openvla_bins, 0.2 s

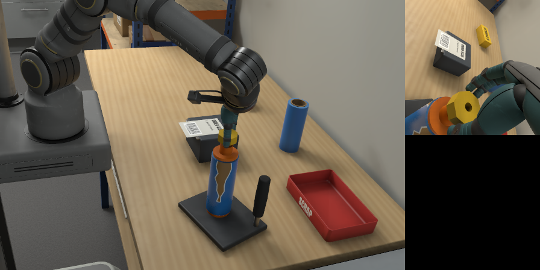R 53 -1 913, -8 84 53, 16 -52 84, 48, tips 12 9 105, 20 70 106, 6 70 106. Base. Camera 707, 8 -84 -54

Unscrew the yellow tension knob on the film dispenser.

128 128 128 120 199 173 153 128 128 128 128 128 128 128 128 128 128 128 128
